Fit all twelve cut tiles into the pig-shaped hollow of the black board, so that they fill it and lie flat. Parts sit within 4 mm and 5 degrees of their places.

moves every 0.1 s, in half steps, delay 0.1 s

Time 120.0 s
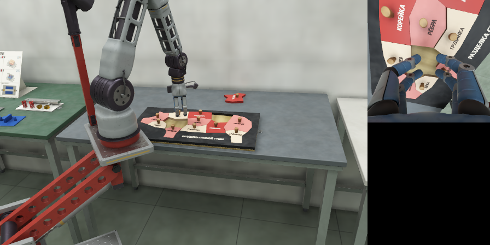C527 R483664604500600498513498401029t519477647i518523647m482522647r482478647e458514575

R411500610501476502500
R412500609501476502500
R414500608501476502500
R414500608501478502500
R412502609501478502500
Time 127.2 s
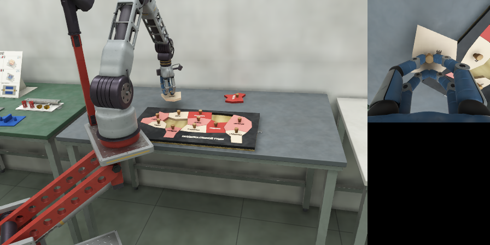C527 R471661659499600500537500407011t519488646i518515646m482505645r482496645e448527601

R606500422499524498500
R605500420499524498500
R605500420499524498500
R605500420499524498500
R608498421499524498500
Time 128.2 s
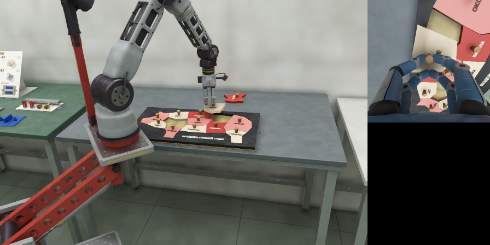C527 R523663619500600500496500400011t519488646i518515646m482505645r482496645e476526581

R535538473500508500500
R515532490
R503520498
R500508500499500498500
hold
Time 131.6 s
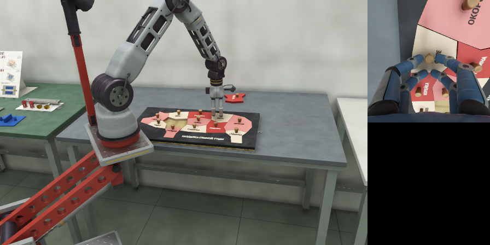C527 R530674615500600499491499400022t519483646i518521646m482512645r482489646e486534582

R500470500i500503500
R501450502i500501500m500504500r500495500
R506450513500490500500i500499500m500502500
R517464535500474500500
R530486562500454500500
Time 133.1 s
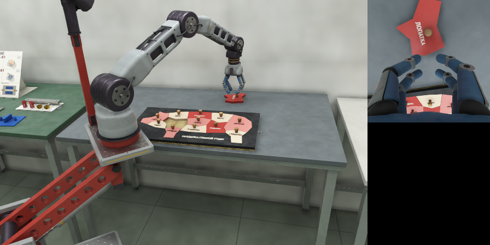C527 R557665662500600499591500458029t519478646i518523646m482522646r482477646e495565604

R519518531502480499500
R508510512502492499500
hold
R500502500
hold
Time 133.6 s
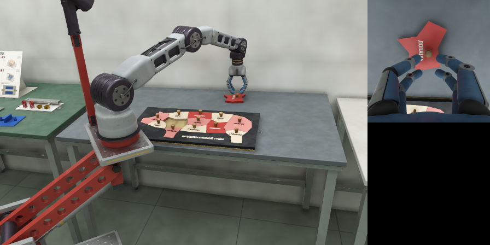C527 R563669672500600500598500481029t519478646i518523646m482522646r482477646e498579609

hold
hold
R500508500
R500518500t500501500m500499500r500501500
R500528500t500504500i500496500m500495500r500505500
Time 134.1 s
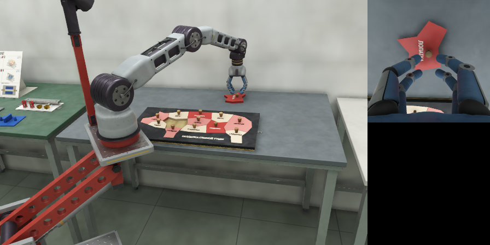C527 R563670672500600500598500481029t519478646i518523646m482522646r482477646e498579608

R500532500
R500528500t500504500i500496500m500495500r500505500
R500518500t500504500i500496500m500495500r500505500
R500506500t500504500i500496500m500495500r500505500
Rt500504500i500496500m500495500r500505500
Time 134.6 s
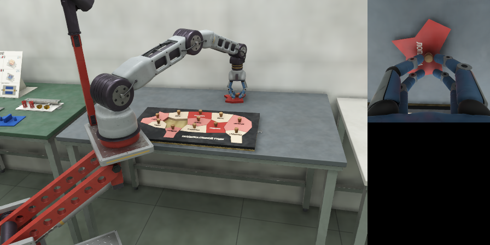C527 R563676672500600500598500481018t519484646i518518646m482515647r482484647e499582609

Rt500504500i500496500m500495500r500505500
Rt500499500i500501500m500495500r500505500
Rm500495500r500505500
Rm500495500r500505500
Rm500495500r500505500
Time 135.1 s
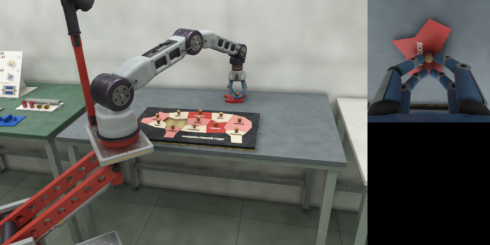C527 R563676672500600500598500481017t519484647i518517647m482508647r482491647e499582609

Rt500505498i500493498m500494497r500506497
Rt500514494i500480492m500482490r500518490
Rt499500500i500499500m500498499r500502499
Rt500507497i500489496m500487494r500513494
Rt500516493i500478489m500476486r500524486
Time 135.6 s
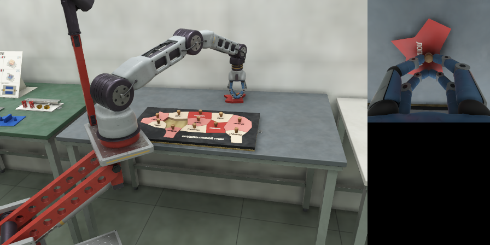C527 R563677672500600500598500481014t518485646i518515646m482506646r482494646e499583609

Rt500521489i500470484m500469480r500531480
R500496500
R500486500t500520490
R496464498500498500500
R490438492500494500500
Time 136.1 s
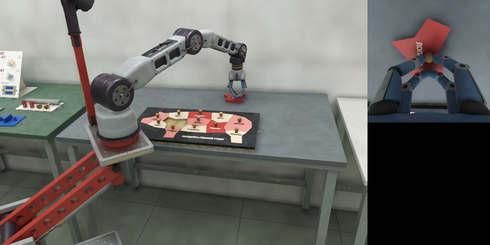C527 R563675672500600500598500481011t518487645i518514645m482505646r482495646e499582609

R471428476500484500500
R447438451500470500500
R423458431500458500500
R410480419498450501500
R403496416498446501500
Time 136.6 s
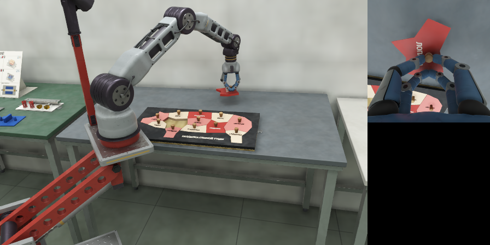C527 R551661662501600500600499504011t518487645i518514645m482505646r482495646e492558603

R402500414498446501500
R402500414500446500500
R402502414498446501500
R402502417498444501500
R401500420498444501500
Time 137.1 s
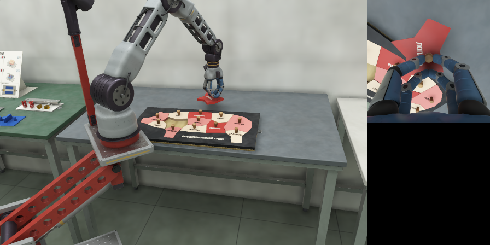C527 R526661640501600501587499550011t518487645i518514645m482505646r482495646e479535592

R401500420498446501500
R401500420498446501500
R401500420498446501500
R399500421499446503500
R402508424499448503500
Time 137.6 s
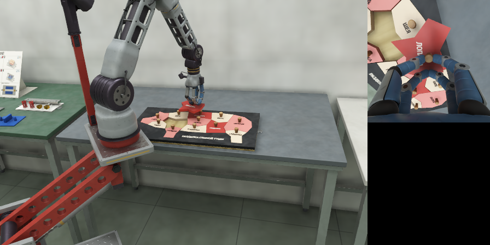C527 R501661620501600501554499584011t518487645i518514645m482505646r482495646e466521581

R408518430500450500500
R428530445500460500500
R456538465498476501500
R480538485498488501500
R492526496
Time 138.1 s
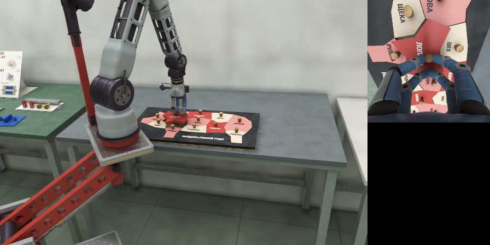C527 R484666607500600501524499597011t518487645i518514645m482505646r482495646e460516578

R497512499
hold
R500500500
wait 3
R502500499500502500500
R502500499500504500500
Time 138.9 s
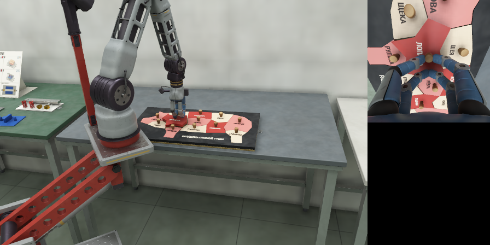C527 R483670606500600501523499597011t518487645i518514645m482505646r482495646e462518580

R502502499500504500500
R500504500
R500506500
R500508500
R500512500
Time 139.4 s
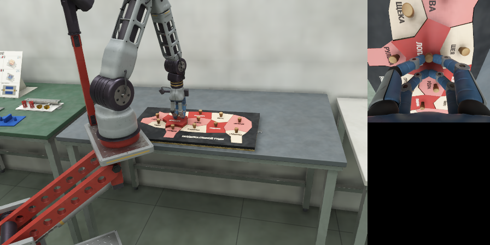C527 R483671606500600501525499597011t518487645i518514645m482505646r482495646e462519581

R500512500
R500512500
R500510500t500519491i499471484
R500508500i499471484
Ri499471485
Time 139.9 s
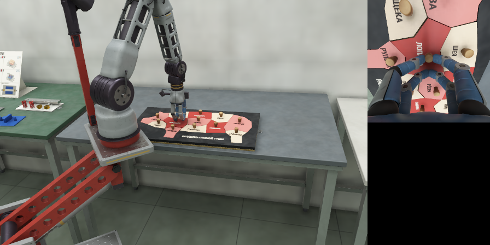C527 R483674606500600501525499597011t518487645i518514645m482505646r482495646e464521583

Ri499471485
Ri499471485
Ri499471485
Ri499471485
Ri498471485
Rt500516493i499476489m500475486r500525486
Rt500506498i499490497m500490496r500510496
Rt500499500i500500501m500500501r500500501
Ri500501500m500500499r500499500
Rm500500499
Rt500500499i500500499m500500499r500500499
Rt500498499i500502499m500502499r500498499
hold
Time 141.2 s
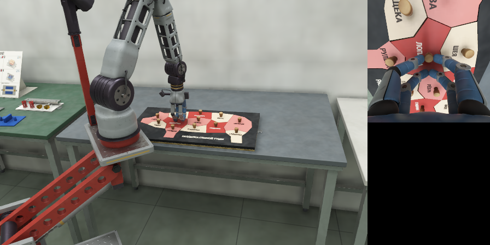C527 R483674606500600501525499597016t518485645i518517646m482507646r482492646e464521583

Rt500498500
Rt500499501i500501501m500504501r500496501
Rt500497501i500502501m500510501r500491501
R500494500t500494501i500506501m500513501r500488501
R500484500t500491501i500509500m500514500r500487500
R498458501t500489501i500511500m500513500r500487500
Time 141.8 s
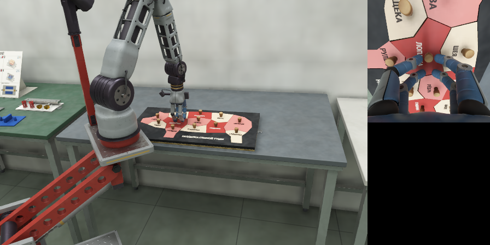C527 R483674606500600501525499597024t518480646i518520646m482516646r482484647e464521583

R497430502t500491500i500510500m500511500r500489500
R481404508t500495500i500505500
R464396515t500499500
R441410526
R427434536
